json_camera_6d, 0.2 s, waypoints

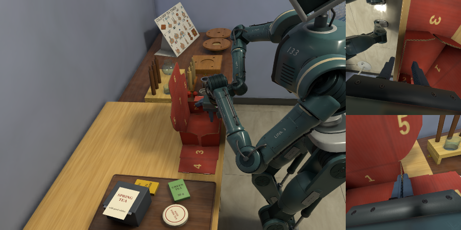R 119 -53 1481, -84 34 41, 16 -58 80, 2. L 187 17 1284, 14 62 77, -97 -8 24, 44. Base. Camera 878, -10 -81 -57
{"right": {"position": [0.119, -0.053, 1.481], "rotation": [-0.515, -0.739, -0.434, 0.156, -0.578, 0.801], "gripper": 0.002}, "left": {"position": [0.187, 0.017, 1.284], "rotation": [-0.206, 0.777, -0.595, -0.969, -0.076, 0.236], "gripper": 0.044}, "base": [0.000, 0.000, 0.000]}

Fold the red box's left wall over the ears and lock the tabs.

{"right": {"position": [0.119, -0.044, 1.487], "rotation": [-0.528, -0.728, -0.437, 0.146, -0.585, 0.798], "gripper": 0.004}, "left": {"position": [0.166, 0.026, 1.251], "rotation": [-0.432, 0.719, -0.544, -0.889, -0.239, 0.391], "gripper": 0.050}, "base": [0.000, 0.000, 0.000]}
